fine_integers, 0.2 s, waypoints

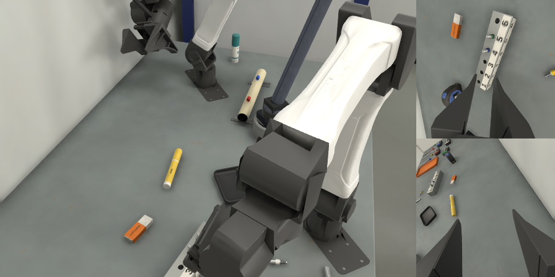R 270 -271 169, 57 70 -44, 67 -70 -25, 75. L 306 323 124, 33 -41 -85, -58 63 -52, 26. Camera 459 650 613, -31 -71 -63, -92 39 0
27036,-27118,16883,-21583,-6804,-11763,7500,30635,32326,12399,-10319,26841,-7758,2598

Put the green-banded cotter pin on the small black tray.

27036,-27117,16882,-21584,-6804,-11763,7500,30369,31185,12034,-6737,27406,-6233,2679
